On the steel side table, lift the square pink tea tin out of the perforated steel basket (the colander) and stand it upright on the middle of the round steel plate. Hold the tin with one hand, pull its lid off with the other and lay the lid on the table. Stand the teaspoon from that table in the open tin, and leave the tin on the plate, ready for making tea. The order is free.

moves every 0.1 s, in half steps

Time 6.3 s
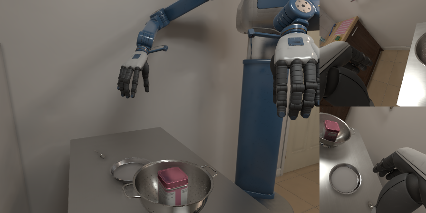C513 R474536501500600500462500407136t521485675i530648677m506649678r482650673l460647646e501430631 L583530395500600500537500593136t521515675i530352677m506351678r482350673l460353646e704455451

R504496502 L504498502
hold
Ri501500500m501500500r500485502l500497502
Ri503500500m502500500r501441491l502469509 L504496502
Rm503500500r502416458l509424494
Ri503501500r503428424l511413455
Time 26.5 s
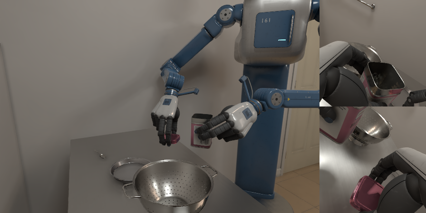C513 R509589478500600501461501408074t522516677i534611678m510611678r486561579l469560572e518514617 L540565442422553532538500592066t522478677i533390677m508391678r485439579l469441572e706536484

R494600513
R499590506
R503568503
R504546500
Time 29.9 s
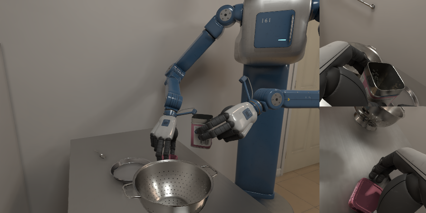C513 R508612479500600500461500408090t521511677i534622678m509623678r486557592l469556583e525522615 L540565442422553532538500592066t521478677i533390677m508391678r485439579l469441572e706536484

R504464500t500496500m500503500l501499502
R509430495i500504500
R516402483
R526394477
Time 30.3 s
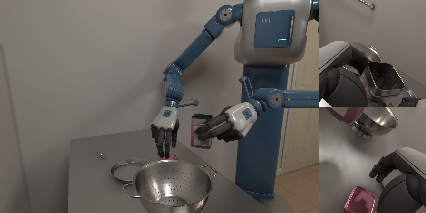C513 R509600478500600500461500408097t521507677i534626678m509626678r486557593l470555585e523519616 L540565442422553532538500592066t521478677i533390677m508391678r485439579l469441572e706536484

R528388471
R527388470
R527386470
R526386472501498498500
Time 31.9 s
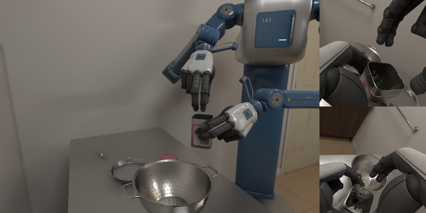C513 R539538443500600501462501408098t521507677i534626678m509626678r486557593l470555585e520517571 L540565442422553532538500592066t521478677i533390677m508391678r485439579l469441572e706536485

hold
hold
R502520501t500501500i500499500m500498500
R504542502500498500500t500504500i500496500m500495500
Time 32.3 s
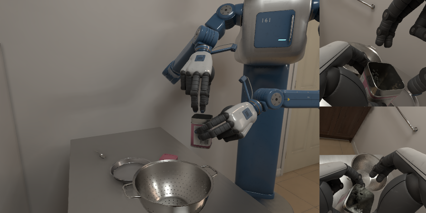C513 R538539443500600500462500408098t521507677i534626678m509626678r486557593l470555585e520517572 L540565442422553532538500592066t521478677i533390677m508391678r485439579l469441572e706536485

R504556502500498500500
R504552502t500504500i500496500m500495500
R503544503t500504500i500495500m500495500
R503532503m500495500
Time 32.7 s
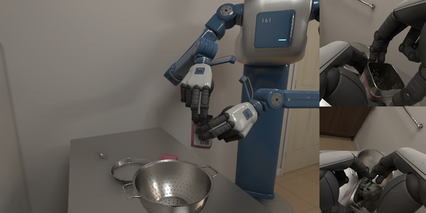C513 R538551443500600500463500407086t521513677i534620678m509619678r486557593l470555585e523520576 L540565442422553532538500592066t521478677i532390677m508391678r485439579l469441572e706536485

R502514501t500504500i500495500m500495500 L504494502
Rt500503500i500495500m500495500
R505504504t500504500i500495500m500495500
Rt500504500i500495500m500495500
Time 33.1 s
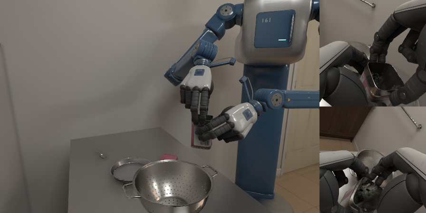C513 R538552443500600499462499407078t521516677i533617678m509614678r486557593l470555585e523521577 L541566442422553533538499592066t521478677i532390678m508391678r485439579l469441572e706536484

Rt500504500i500495500m500495500
Rt500504500i500495500m500499500
Rt500504500i500495500
Rt500506499i500498500m500496499l500500499 L504496502
Rt501520497i500492499m500489497r499501497l500501497
Rt502533494i499485498m500482496r500500496l501500496
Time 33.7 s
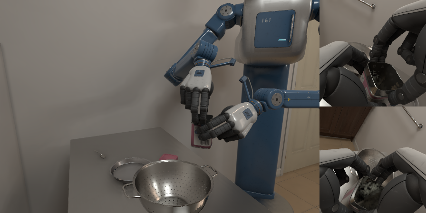C513 R538552443500600500462500407069t521520676i533611678m509611678r486557593l470555584e523521577 L540565442422553533538500592066t521478677i532390678m508391678r485439579l469441572e706536484

Rt503537492i499482497m500481495r500500496l501501496
Rt503538492i499480497m499479495r500500496l501501496
Rr500500496l501501496
Rr500501496
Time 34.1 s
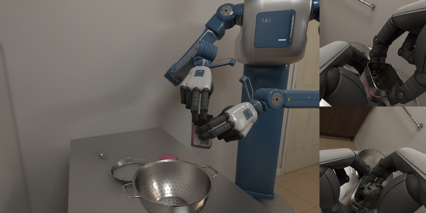C513 R538552443500600500462500407067t522521677i534610678m509610678r486557587l470557579e523521577 L541565442422553533538500592066t521478677i532390678m508391678r485439579l469441572e706536484

Ri498481497r500501496l500501497
Rm500480495r499501496l500501497
hold
Rr499501497l500501497
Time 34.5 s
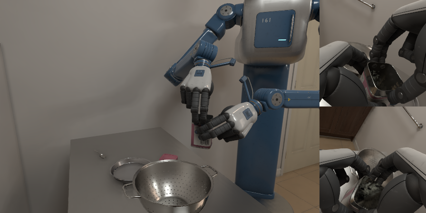C513 R538552443500600500462500407067t522521677i533609678m509610678r486558583l470558575e523521577 L541565442422553533538500592066t521478677i532390678m508391678r485439579l469441572e706536484

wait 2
Rr500502498l500501499 Lt502452487i500519497m500529491
Lt501479497i500508499m500513497
Lt500501500i499500500m500501500
Li500499500m499500500
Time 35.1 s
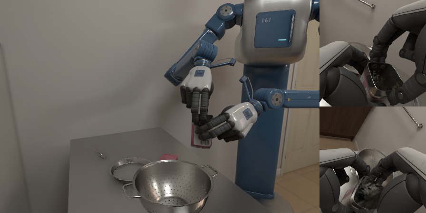C513 R538552443500600500462500407067t522521677i533609678m509609678r486560580l469559572e523521577 L541565442422553533538500592069t521480677i532390678m508391679r485439579l469441572e706536484

Lm500499500
Lt501499500i500499500m500499500r501500500l499500500
L504498502t501500500i500497500m500498500
Lt501504499i500493500m500494499r501501502l500501502
Lt501507499i501488500m501491499r500501505l501501504
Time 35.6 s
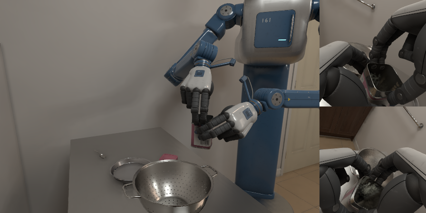C513 R538553443500600500462500407067t522521677i533609678m509609678r486560579l469559572e523521577 L540565442422553532538500592075t521483677i532386678m508387679r486440580l468441572e706536484

Lr499502505l502503508
Lt500502500i501495500m501497500r499502509l502504506
Li501500500l501502506
Lt500498500i500502500r500500505l501501505
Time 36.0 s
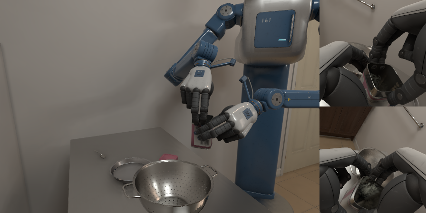C513 R539553443500600500463500407067t522521677i533609678m509609678r486560579l469559572e523521577 L540565442422553532538500592088t521488676i533377678m509380678r486442588l469445580e706536484

Li500503500r500500503l501499504
Li500503500r500500503l501500503
Lt500499501
Lr500501502
hold
